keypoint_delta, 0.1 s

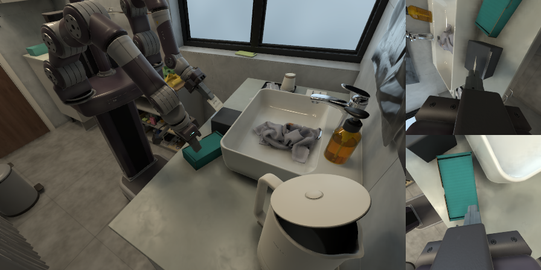R -56 467 488, 30 95 12, 62 -10 -78, 0. L 2 412 742, 66 63 -40, -54 77 33, 0. Base. Camera 559, -5 64 76, 100 7 0

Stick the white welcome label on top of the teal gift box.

R500500500 L497503478498496492492502494
